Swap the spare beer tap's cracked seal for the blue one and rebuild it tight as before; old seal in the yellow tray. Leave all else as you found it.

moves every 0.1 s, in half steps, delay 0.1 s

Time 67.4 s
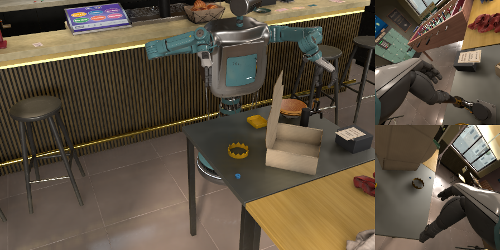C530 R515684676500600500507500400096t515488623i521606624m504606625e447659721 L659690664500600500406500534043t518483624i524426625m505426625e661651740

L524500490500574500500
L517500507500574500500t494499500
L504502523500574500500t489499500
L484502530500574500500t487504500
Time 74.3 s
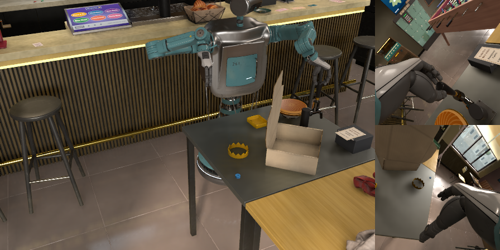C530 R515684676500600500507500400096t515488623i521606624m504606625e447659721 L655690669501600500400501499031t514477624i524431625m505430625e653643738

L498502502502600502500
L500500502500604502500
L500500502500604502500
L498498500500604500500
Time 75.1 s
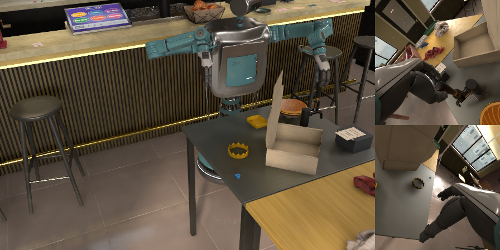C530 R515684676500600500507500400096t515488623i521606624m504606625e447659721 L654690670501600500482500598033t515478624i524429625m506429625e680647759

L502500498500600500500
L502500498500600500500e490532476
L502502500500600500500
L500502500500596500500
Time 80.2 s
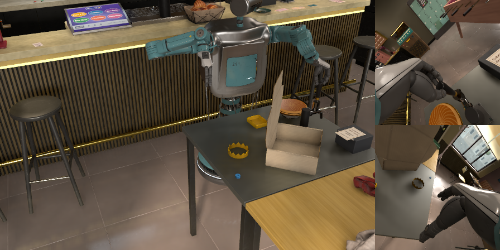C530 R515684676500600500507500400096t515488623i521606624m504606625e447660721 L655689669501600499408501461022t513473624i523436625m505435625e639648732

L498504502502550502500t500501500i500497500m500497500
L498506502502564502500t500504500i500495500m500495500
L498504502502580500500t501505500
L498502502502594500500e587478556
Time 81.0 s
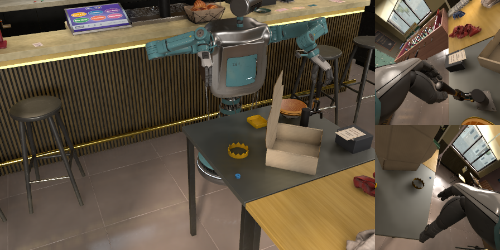C530 R515684676500600500507500400096t515488623i521606624m504606625e447660721 L654690669501600500424500565034t515478624i523429626m506429626e669642749

L500500502500604502500e559524553
L502502500502604502500
L502502498500604500500
L500500498500602500500
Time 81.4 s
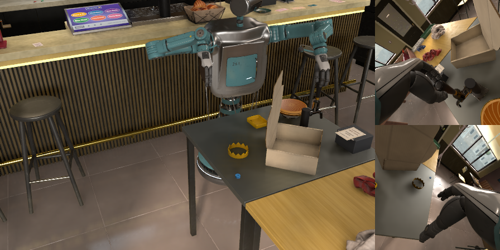C530 R515684676500600500507500400096t515488623i521606624m504606625e447659721 L654690670501600500489500599034t515478624i523429626m506429626e681647760

L500500498500600500500
L502502498500600500500
L502502500500598500500
L500502500500594500500
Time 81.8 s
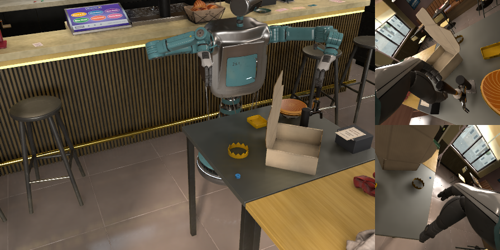C530 R515684676500600500507500400096t515488623i521606624m504606625e447659721 L655690670500600500564500577034t515478624i523429626m506429626e680657755

L498500500500580500500
L498500500500548498500
hold
hold
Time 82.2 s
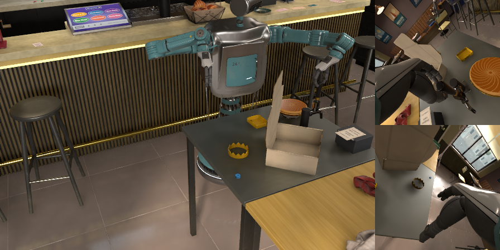C530 R515684676500600500507500400096t515488623i521606624m504606625e447659721 L654690669500600500588500547034t515478624i523429626m506429626e672657747

L502502500500500500500
hold
hold
Lt500499500i500502500m500502500
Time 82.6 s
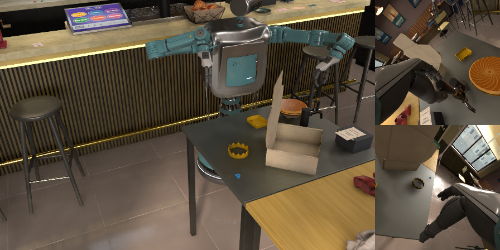C530 R515684676500600500507500400096t515488623i521606624m504606625e447659721 L654690670500600500588500547034t515478624i523429626m506429626e671657746

Lt500495500i500506500m500506500
Li500506500
Lt500495500i500506500m500506500
Lt500496500m500504500
Lt500499500m500501499
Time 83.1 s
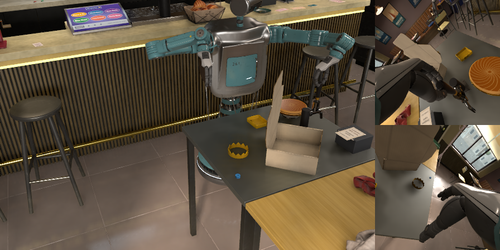C530 R515684676500600500507500400096t515488623i521606624m504606625e447659721 L654690670500600500588500547024t515473624i524434626m506435626e671657746

L500500500t501492498i500506498m500504498
Lt501484495i499509497m500508496
L500500500500498500500t502480493i498511496m499510496
L500498500500478500500e524492525
L500498500500452500500t502480494i498512497m499510497
L502498500500426500500m500509497
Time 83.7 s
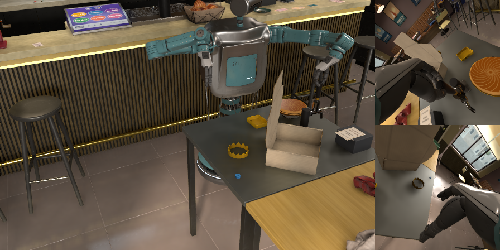C530 R515684676500600500507500400096t515488623i521606624m504606625e447660721 L654690669500600500585500552020t515471624i524436625m506437625e673657748

L502498500500410500500
L500498500498402500500
L500500500498400500500t502481494e516458535
L500500500498398502500t502483495i499510497m500507497
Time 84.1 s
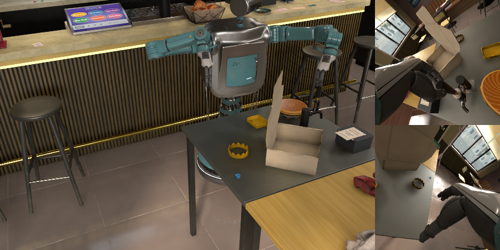C530 R515684676500600500507500400096t515488623i521606624m504606625e447660721 L654690670501600501540499591020t515471624i524437626m506437625e682653759

L500500500500396502500t502484495
L498500500500394502500t502485496i498509497m500506498
L498500500500392500500i498509497e451462459
L498500500500390500500
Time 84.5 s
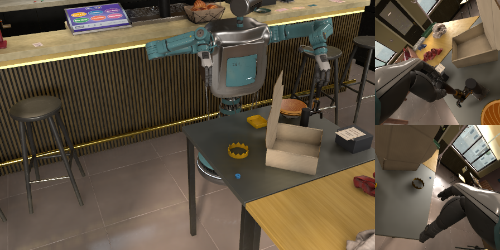C530 R515684676500600500507500400096t515488623i521606624m504606625e447660721 L655690670500600500468500595020t515472624i524437626m506437625e680645759

L498500498500388500500
L500500498500386500500e413494429
L500498498500388500500
L498496500500394500500
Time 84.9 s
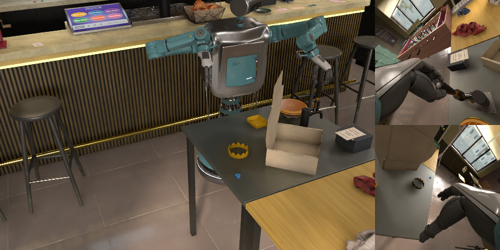C530 R515684676500600500507500400096t515488623i521606624m504606625e447660721 L655690670500600500406500534020t514472624i524438626m506438625e660641743

L498496500500410500500
L498496500500426500500
L498494498500436500500t504485496i499507498
L498494500500454500500
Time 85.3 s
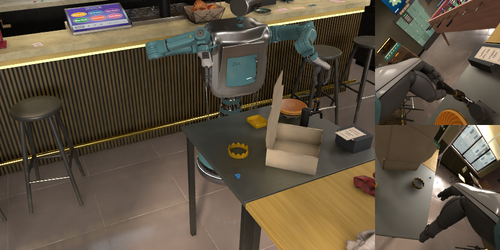C530 R515684676500600500507500400096t515488623i521606624m504606625e447660721 L655689670501600500403501474020t513472624i524438626m506437626e643647733

L498496500500478502500t505486496i499506498m500506497
L500496500t505487497m500506497
Lt505488497
Lt505487497
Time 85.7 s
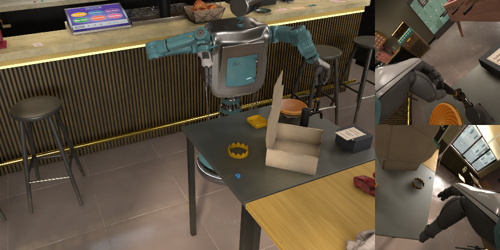C530 R515684676500600500507500400096t515488623i521606624m504606625e447660721 L655689670501600500408501460020t514472624i524438626m507437626e638649731

L500500500500500500500t505486496
hold
hold
hold
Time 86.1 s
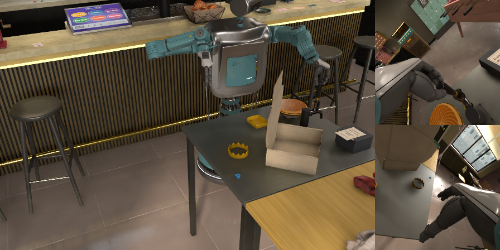C530 R515684676500600500507500400096t515488623i521606624m504606625e447660721 L654689670502600500408502460020t515472624i524437625m507437625e639648732

L500498498t503490498i499505499m500504499
L500496498t501497499i500502499m500501499
Lt500501500i500499500m500499500
L498498500500504502500t500501500m500499500
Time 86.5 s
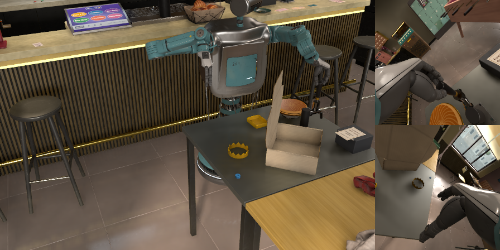C530 R515684676500600500507500400096t515488623i521606624m504606625e447660721 L655689669502600500408502460022t514473624i524438625m507436626e638648731

L498502500502524502500t500501500i500497500m500498500
L498504500502546502500t500502500i500497500m500498500
L498504502500560502500t500505500i500493500m500494500
L498504502500572502500t501504500
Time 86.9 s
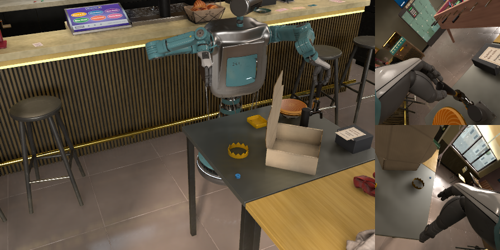C530 R515684676500600500507500400096t515488623i521606624m504606625e447660721 L654689669501600500402501481026t514475624i524434625m507434626e645646734

L498502500502586502500t501502500e585478550
L498500500502594500500
L500500502500596500500
L500502502500596502500e575504558
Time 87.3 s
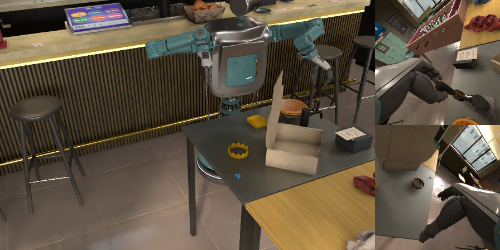C530 R515684676500600500507500400096t515488623i521606624m504606625e446659721 L654689669501600500409501542034t515478624i524429626m507429626e663642744

L500500500502596502500
L500500502502596500500
L500500502500596500500
L502500500500596502500e540526538
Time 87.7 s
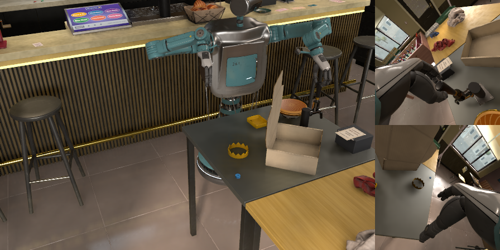C530 R515684676500600500507500400096t515488623i521606624m504606625e447659721 L654690670501600500458500591034t515478624i524429626m507429626e677644756

L502500498500596502500
L502500498500596500500
L500500500500594500500
L500500500500566500500
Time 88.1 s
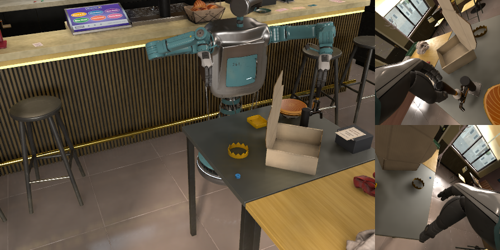C530 R515684676500600500507500400096t515488623i521606624m504606625e447660721 L654689670500600500525500597034t515478624i524429626m507429626e683651761

L500502500500530500500
hold
hold
L500500500
Lt500495500i500505500m500506500
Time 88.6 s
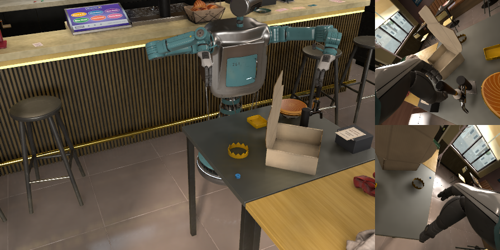C530 R515684676500600500507500400096t515488623i521606624m504606625e447660721 L654690670500600500545500589034t515478624i524429626m507429626e682654759

Lt500494500i500506500
Li500506500m500506499
Lt500495500i500505500m500504499
Lt500497499i499502499
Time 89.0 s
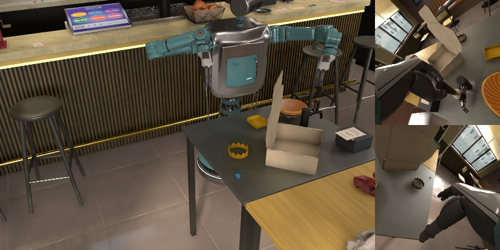C530 R515684676500600500507500400096t515488623i521606624m504606625e447660721 L654690670500600500545500589023t515473625i524435626m507435625e682654759

Lt501490497i499505498m499505498
Lt502482494i498508497m499509496
Lt502480493i499509497m499510496
L500500500500490500500i499509498
L500500498500466500500t501481494
L500500498500438500500i498509497e503470515
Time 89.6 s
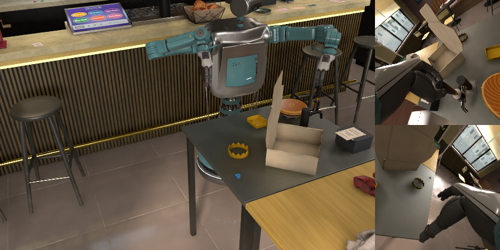C530 R515684676500600500507500400096t515488623i521606624m504606625e447660721 L654690670500600500536500593020t515471624i524437625m506437625e683654760

L500500500500416500500
L500500500500404500500
L500500500500398500500
L500500498500398500500
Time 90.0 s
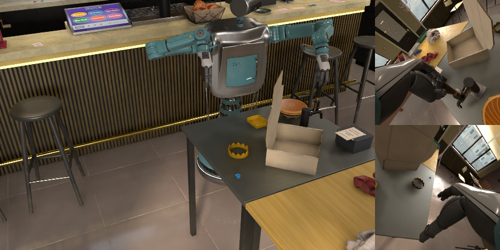C530 R515684676500600500507500400096t515488623i521606624m504606625e447660721 L654690670500600501481499598020t515471624i524437625m506437625e682648760

L500500498498398500500e446470452
L500500500498398500500
L500500500500398500500
L498500500500398500500e416498434
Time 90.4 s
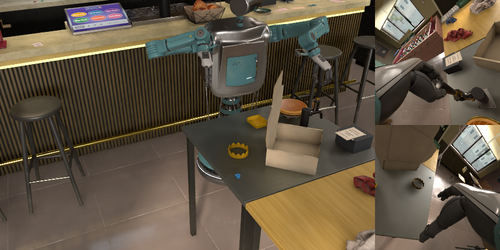C530 R515684676500600500507500400096t515488623i521606624m504606625e447659721 L655690670500600500415500552020t515471624i523437625m506437625e668642748

L498498498500398500500
L498496500500404500500
L498498502500418500500
L500498502500430498500
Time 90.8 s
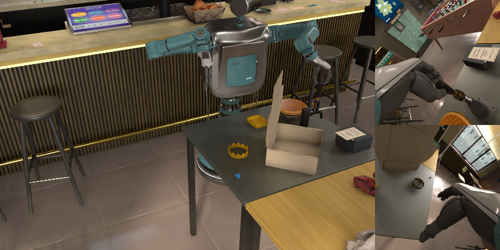C530 R515684676500600500507500400096t515488623i521606624m504606625e447659721 L654689670500600500401500487020t515471624i523437625m506437625e650645736

L500498500500442498500
L500498500500466500500
hold
hold
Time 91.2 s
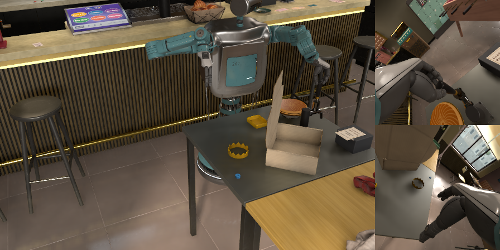C530 R515684676500600500507500400096t515488623i521606624m504606625e447659721 L654689670500600501408500460020t515471624i523437625m506437625e638648731

hold
L502498498
L508488501500502500500
L519480506500508500500
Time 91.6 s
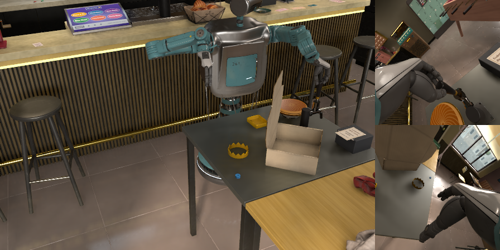C530 R515684676500600500507500400096t515488623i521606624m504606625e447659721 L655688670500600501408500461020t515471624i523437625m506437625e638648731

L550482513500522500500e573468534
L578488518500538500500
L588496498500554500500
L575500465500564500500
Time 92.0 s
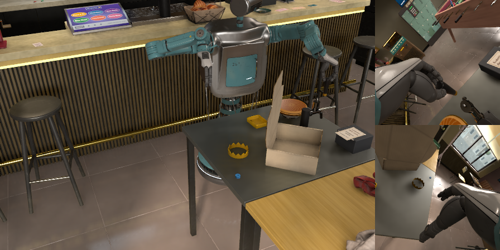C530 R515684676500600500507500400096t515488623i521606624m504606625e447660721 L666685672500600501402500480020t515471624i523437625m506437625e651643737

L539514432500560500500
L504532411500554500500
L487564425500556500500
L488594451498558500500e528540503
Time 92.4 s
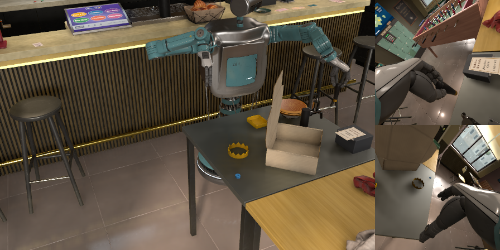C530 R515684676500600500507500400096t515488623i521606624m504606625e447660721 L673690658500600501402500522020t515471624i523437625m506437625e654647737

L498612477498554500500e553538520
L499616492498548500500
L496610497500544502500
L498596500500538502500
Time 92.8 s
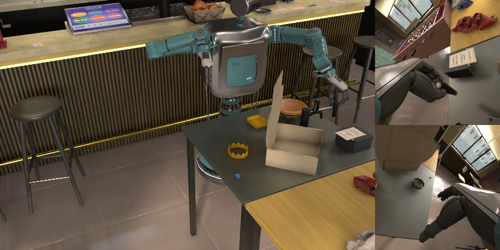C530 R515684676500600500507500400096t515488623i521606624m504606625e447660721 L672713654501600501417500556020t515471624i523437625m506437625e661655739

L500570500498524500500t500481494
L500546502
L498522500500502500500
L500508500
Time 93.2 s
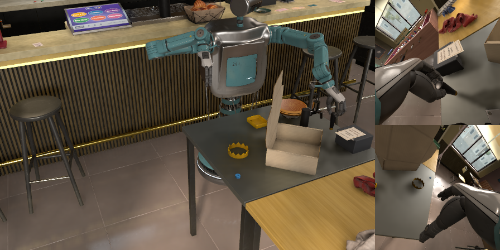C530 R515684676500600500507500400096t515488623i521606624m504606625e447660721 L672726654501600500427501568020t514471624i523437625m506436625e666663742

hold
L500500500
hold
L498502500
L498506500
L498510500
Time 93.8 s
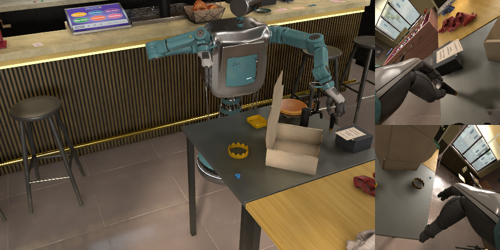C530 R515684676500600500507500400096t515488623i521606624m504606625e447660721 L672726654501600500427500568020t514471624i523437625m506436625e666664742

L500510500
L500510500
L500510500
L500512500
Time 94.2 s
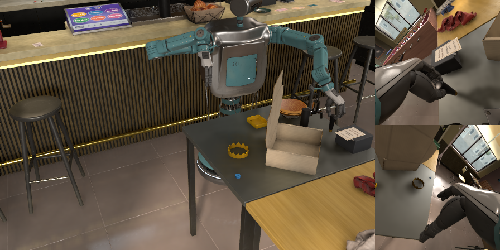C530 R515684676500600500507500400096t515488623i521606624m504606625e447660721 L672729653501600500427500568020t514471624i523437625m506436625e666665741

L500500500
hold
Lt503481494
hold
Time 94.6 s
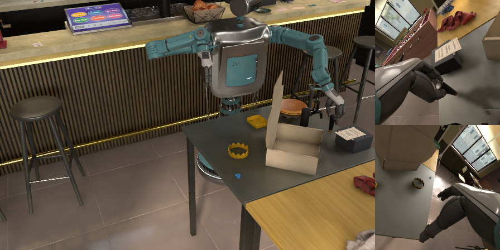C530 R515684676500600500507500400096t515488623i521606624m504606625e447660721 L672729653501600500427500568020t513471624i523437625m506436625e666665741

hold
hold
Lt501487497i499506499m500506498
Lt500497500i500501500m500502500
Lt500501500i500499500m500499500
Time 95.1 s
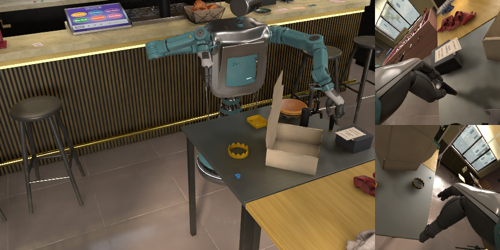C530 R515684676500600500507500400096t515488623i521606624m504606625e447660721 L672729653501600500427500568020t514471624i523437625m506436625e666665741

Lt500501500i500499500m500499500
Lt500501500i500498500m500498500
L500498500t500502500i500497500m500497500
L500484500t501507500i500492500m500492500
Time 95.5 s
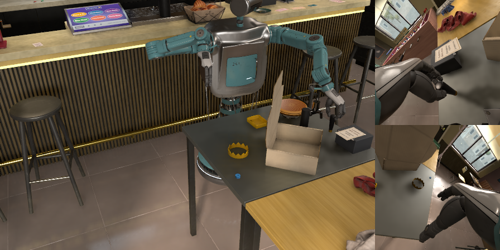C530 R515684676500600500507500400096t515488623i521606624m504606625e447660721 L672729653501600500427500568025t514474624i524434625m506434625e666665741

L502462500t501510500i500489500m500489500
L501432504500500502500
L501410514m501495500
L507408538e536444537
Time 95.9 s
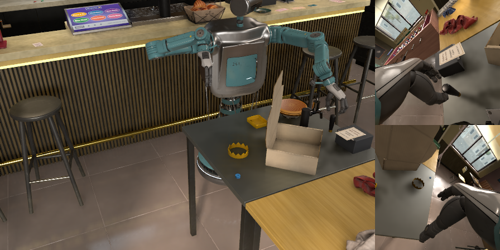C530 R515684676500600500507500400096t515488623i521606624m504606625e447660721 L672719654500600500427500568044t515482624i524424625m506424625e667662742

L511420565e552442558
L499452587
L476482589
L436500549
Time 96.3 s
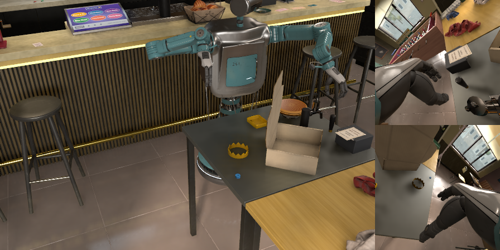C530 R515684676500600500507500400096t515488623i521606624m504606625e447660721 L672705668500600500427500568046t515483624i524423625m507423625e677651753

L408508504
L414532482e461502456
L444552486
L475554493500500502500
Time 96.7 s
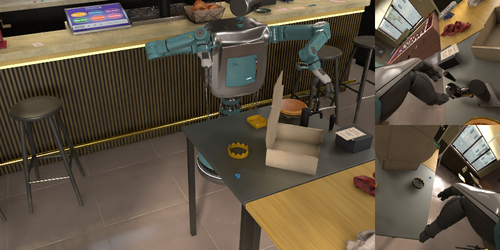C530 R515684676500600500507500400096t515488623i521606624m504606625e447660721 L656709670500600500427500568046t515483624i524423625m507423625e675650752

L492544499
L498524500
hold
L500500500
